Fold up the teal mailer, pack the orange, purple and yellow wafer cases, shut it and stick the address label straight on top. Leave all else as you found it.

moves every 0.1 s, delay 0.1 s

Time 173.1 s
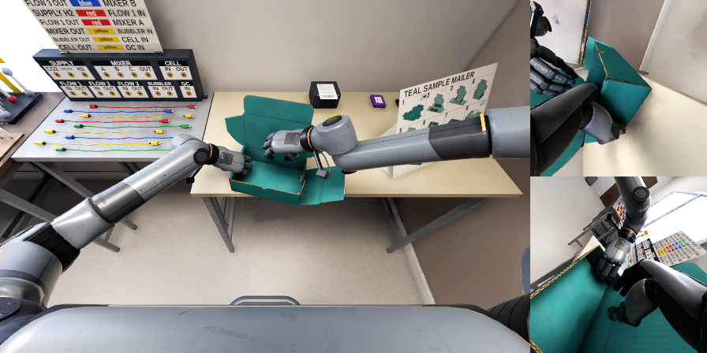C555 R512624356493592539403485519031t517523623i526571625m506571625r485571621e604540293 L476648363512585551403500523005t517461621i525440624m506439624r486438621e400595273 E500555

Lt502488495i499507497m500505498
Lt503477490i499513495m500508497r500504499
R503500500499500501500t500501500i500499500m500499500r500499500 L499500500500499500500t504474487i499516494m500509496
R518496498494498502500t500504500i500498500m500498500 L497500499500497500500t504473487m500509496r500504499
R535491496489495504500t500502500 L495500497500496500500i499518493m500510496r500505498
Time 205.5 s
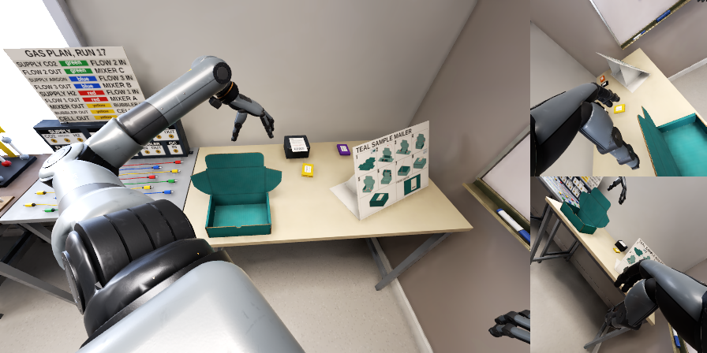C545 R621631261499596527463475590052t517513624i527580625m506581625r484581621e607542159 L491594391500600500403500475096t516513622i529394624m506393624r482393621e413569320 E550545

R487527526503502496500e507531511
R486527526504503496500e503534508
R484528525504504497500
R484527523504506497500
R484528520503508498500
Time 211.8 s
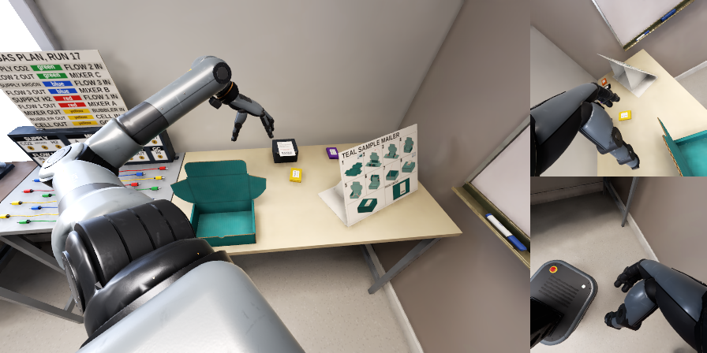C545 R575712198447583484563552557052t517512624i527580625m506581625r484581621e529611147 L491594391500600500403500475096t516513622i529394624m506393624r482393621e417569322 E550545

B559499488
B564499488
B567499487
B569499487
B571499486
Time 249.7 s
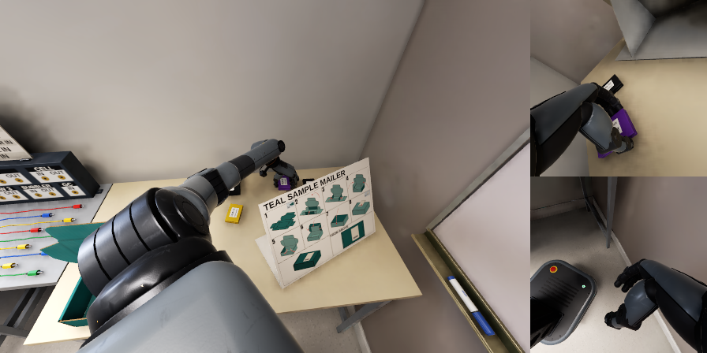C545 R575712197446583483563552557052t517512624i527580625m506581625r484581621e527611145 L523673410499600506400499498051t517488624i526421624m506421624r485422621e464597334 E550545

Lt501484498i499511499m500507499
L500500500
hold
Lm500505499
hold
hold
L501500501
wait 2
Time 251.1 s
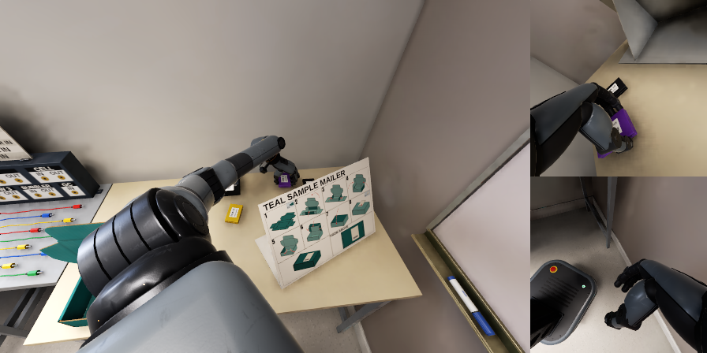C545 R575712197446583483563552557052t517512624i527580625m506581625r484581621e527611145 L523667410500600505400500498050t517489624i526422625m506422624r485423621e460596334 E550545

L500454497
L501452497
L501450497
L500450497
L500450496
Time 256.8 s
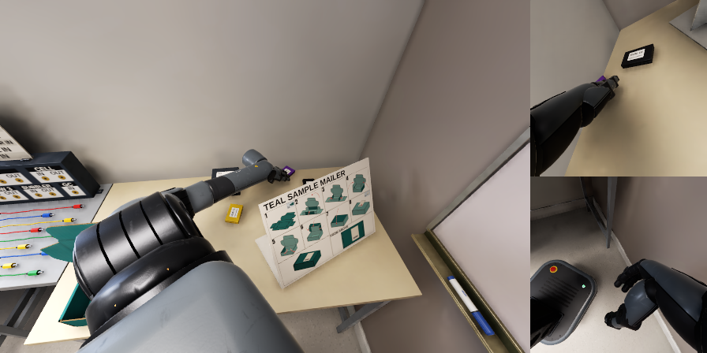C545 R575713197446583483563552557052t517512624i527580625m506581625r484581621e527611145 L508675408494600494431492428029t558397574i533357597m506347601r478356597e444602323 E550545

L497502492
L496502490499500501500m500501501
L496501489
L495501488
L495501487m500503504
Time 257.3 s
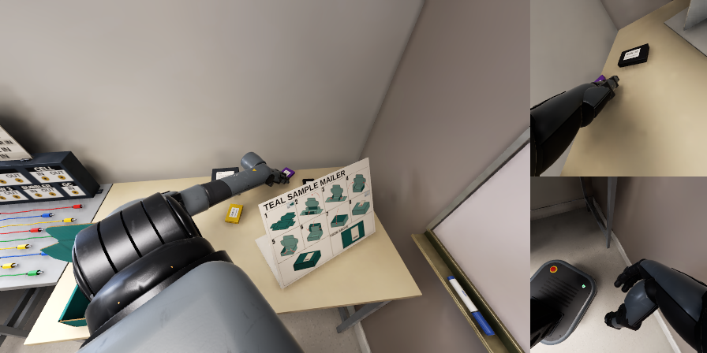C545 R575713197446583483563552557052t517512624i527580625m506581625r484581621e527611145 L507675404494600494431492428030t558397574i533357597m506345599r478356597e440603320 E550545

L494502486m500504504
L493502484
L492502483m500504504
L492502484m500504505
L493502484m500504505
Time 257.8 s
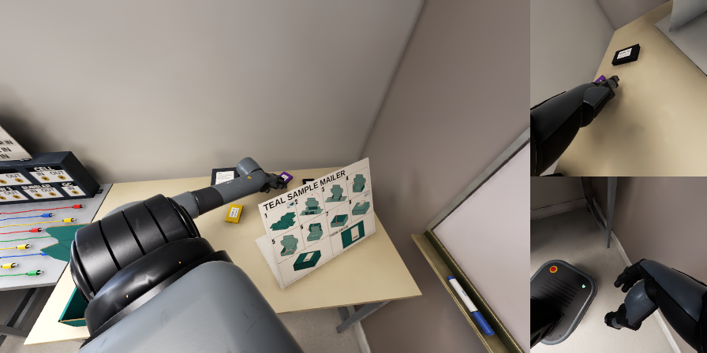C545 R575713197446583483563552557052t517512624i527580625m506581625r484581621e527611145 L504675396494600495431492428029t558397574i533357597m506346599r478356597e434603315 E550545

L493502484
L492503484m500505506
L492503484
L492502483m500506507
L492502484
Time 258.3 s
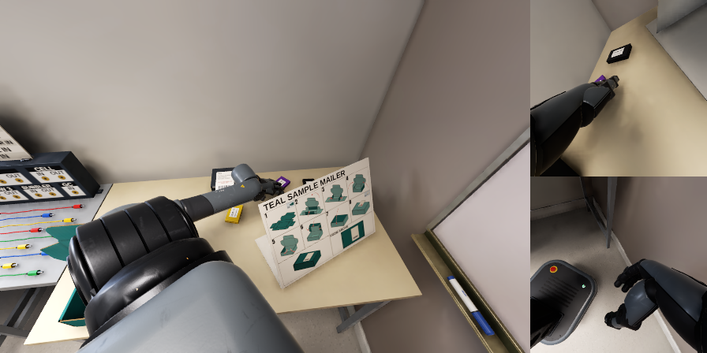C545 R575713197446583483563552557052t517512624i527580625m506581625r484581621e527611145 L500675387495600495431493428029t558397574i533357597m506346600r478356597e426603308 E550545

L495503490498500501500
Lm500506506
hold
hold
L500494500
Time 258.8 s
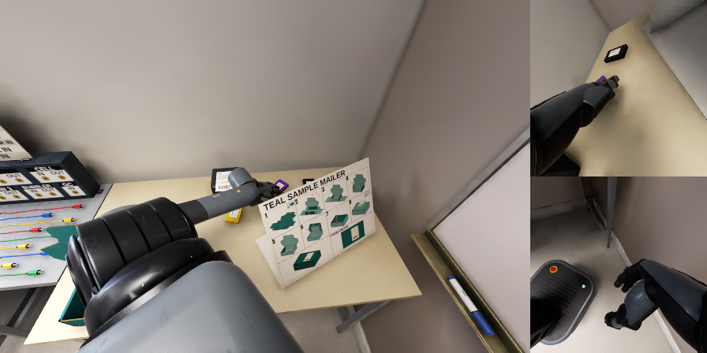C545 R575713197446583483563552557052t517512624i527580625m506581625r484581621e527611145 L498675384495600495431493428029t558397574i533357597m506347601r478356597e425603306 E550545

L501486501
L508479510499499500500m500504505
L516474520501499499500m500497497
L523472526502499499500m500495495
L525473528502499499500
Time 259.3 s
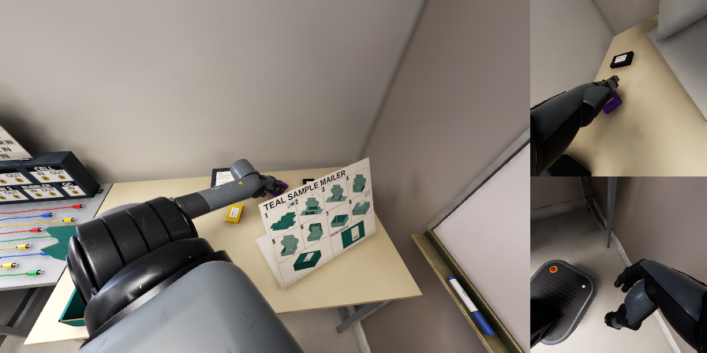C545 R575712197446583483563552557052t517512624i527580625m506581625r484581621e527611145 L502667388495600495432493427026t558397574i533357597m506352606r478356597e426601310 E550545

L525473529502499498500
L524473528502499498500
L524472528502499498500
L523474526502499498500
L514484516502499498500
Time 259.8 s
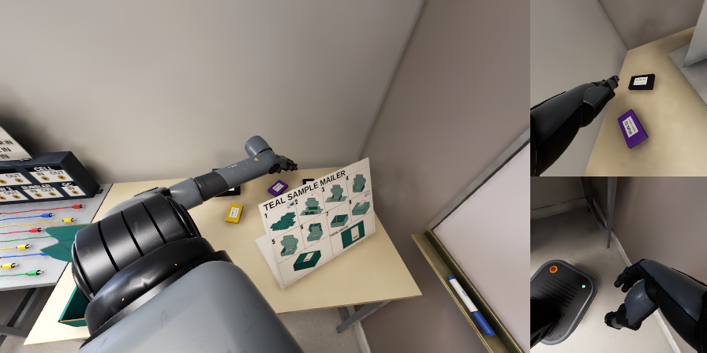C545 R575712197446583483563552557052t517512624i527580625m506581625r484581621e527611145 L517651405499600498434498425029t558397574i533357597m506347602r478356597e440599324 E550545

L505494505
L500499500
hold
hold
hold
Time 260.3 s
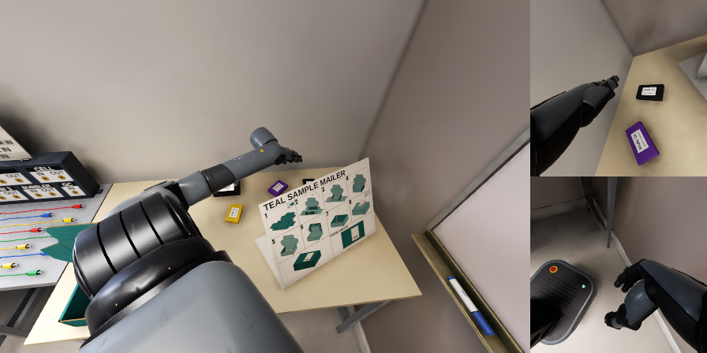C545 R575712197446583483563552557052t517512624i527580625m506581625r484581621e527611145 L519648408500600499434500425029t558397574i533357597m506347602r478356597e441599325 E550545

Lt504502501i500502502
Lt519519511i499510510m500505505r500502502
Lt521547529i498519517m500520515r501510510
Lt500575544i497526520m500530518r502521517
Lt457589539i497525516m500532515r503525517
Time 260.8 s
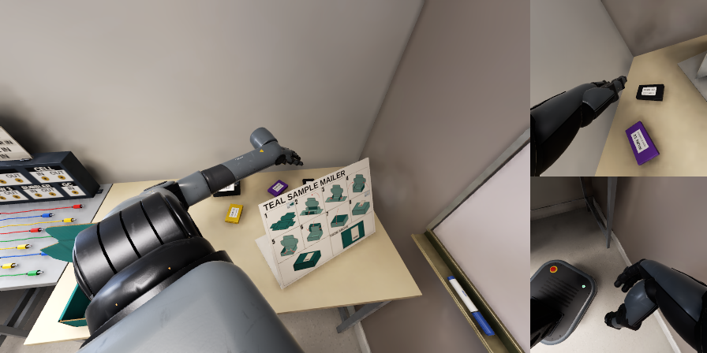C545 R575712197446583483563552557052t517512624i527580625m506581625r484581621e527611145 L519648408500600499434500425044t578426593i532371610m506360613r479362603e441599325 E550545

Lt442572521r502524513
Lt458538505i499510504m500515504r502516507
Lt482519497m500509502r501510504
Lt490508498i500502501
hold
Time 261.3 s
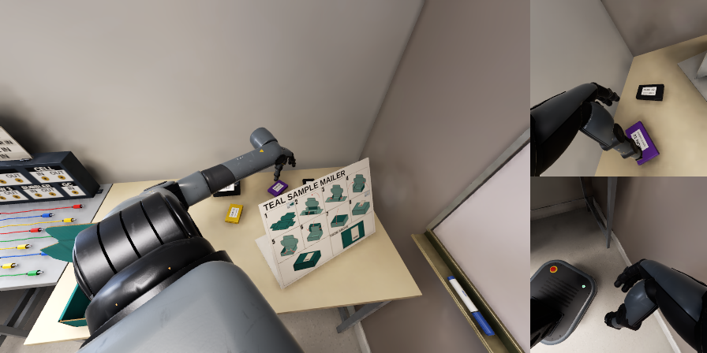C545 R575712197446583483563552557052t517512624i527580625m506581625r484581621e527611145 L519648408500600499434500425096t523510623i529394623m506392625r482392620e441599325 E550545

hold
hold
hold
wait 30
L498520498
L496539497
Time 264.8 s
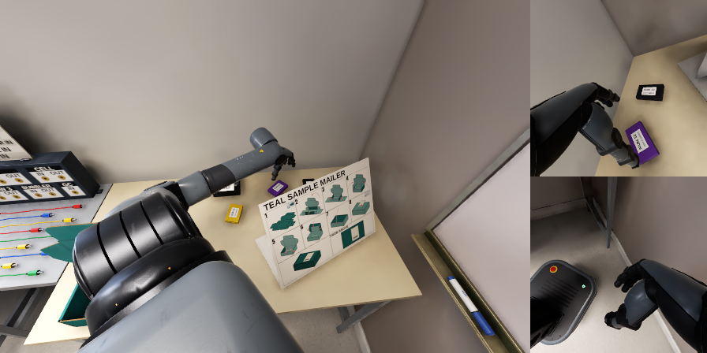C545 R575712197446583483563552557052t517512624i527580625m506581625r484581621e527611145 L519648408500600499434500425096t517512622i529394623m506393625r482393621e441599325 E550545

L495544496500501500500
L496538497501501500500
L498530498
L499521499
L500517499
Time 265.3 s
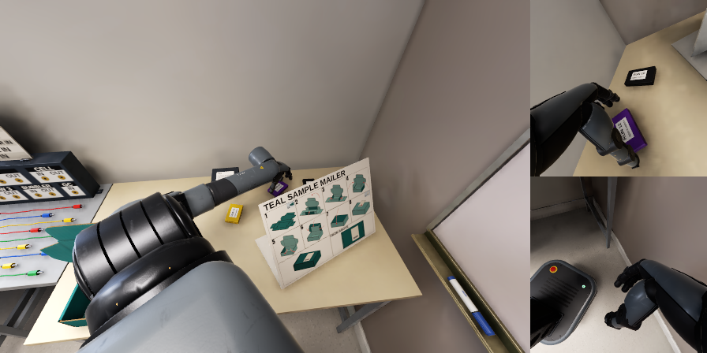C545 R575712197446583483563552557052t517512624i527580625m506581625r484581621e527611145 L517668406500600500433500425096t517513622i529394623m506393625r482393621e444604321 E550545

L500516500
L500510500
hold
hold
hold
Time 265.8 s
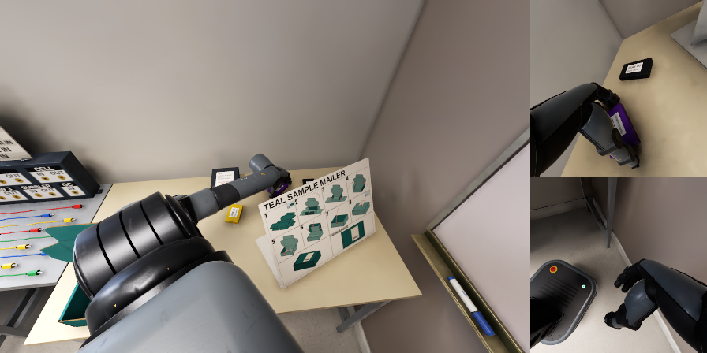C545 R575712197446583483563552557052t517512624i527580625m506581625r484581621e527611145 L517674406500600500433500425096t517513622i529394623m506393625r482393621e446606320 E550545

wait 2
L500501500
Lt500488502i500504501m500505500r501505500
Lt500483502i499510501m500511500r501511500
Lt500483501i499511501m500512500r501512500
Lt500493500i499512500m500512500r501512500
L500501500t500498500i500501500m500502500r500501500
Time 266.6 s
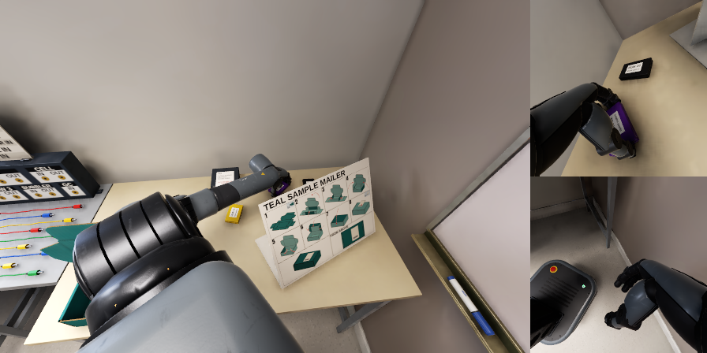C545 R575712197446583483563552557052t517512624i527580625m506581625r484581621e527611145 L517674406500600500433500425081t517500623i528402624m506402625r483403621e446606320 E550545

Lt500491501i500503501r500501500
Lt500483501i500506502r500502500
Lt500479500i499510501m500503500
Li499510501
Lt501481500r500504501
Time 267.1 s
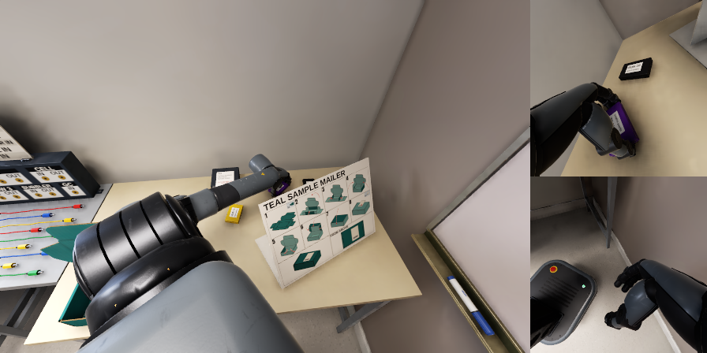C545 R575712197446583483563552557052t517512624i527580625m506581625r484581621e527611145 L517674406500600500433500425080t516499624i528403625m506402624r483403620e446606320 E550545

L500502500
L500501500m500504501
hold
hold
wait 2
L500487500
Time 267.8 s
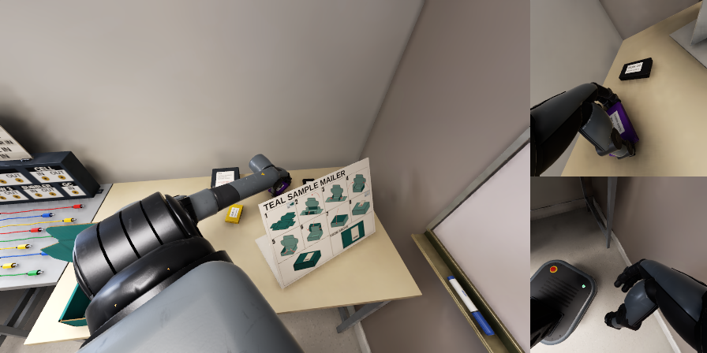C545 R575713197446583483563552557052t517512624i527580625m506581625r484581621e527611145 L517674406500600501433501425080t516499623i528403624m506402625r483403621e446606320 E550545

L499473500
L495464496500503500500
L490463489499506500500
L484462483499509500500
L480462479500511500500
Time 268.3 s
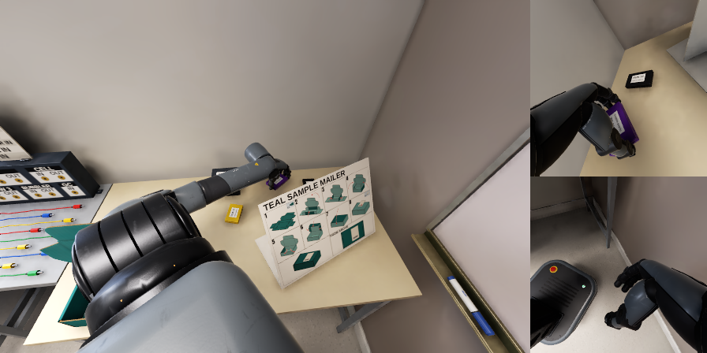C545 R575712197446583483563552557052t517512624i527580625m506581625r484581621e527611145 L514659403500600500429500429080t516499623i528403624m506402625r483403621e438601320 E550545

L478462477500512500500
L478462477499512500500
L479462477499512500500
L479461477499512500500
L478461477499512500500
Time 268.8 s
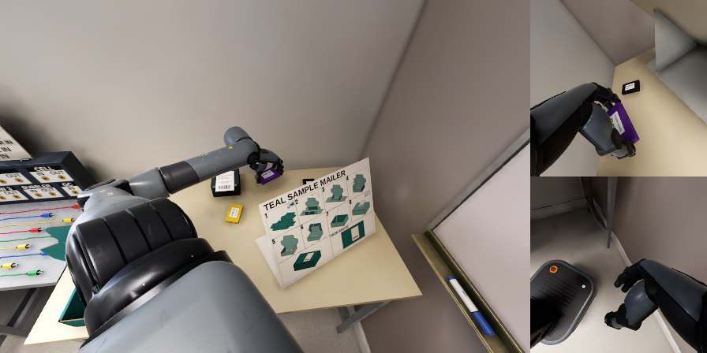C545 R575712197446583483563552557052t517512624i527580625m506581625r484581621e527611145 L503638390500600501415501447080t516499623i528402624m506402625r483403621e419588316 E550545

L478462477499512500500
L479462477499512501500
L479462477499512501500
L478462477499512500500
L478462478499512500500
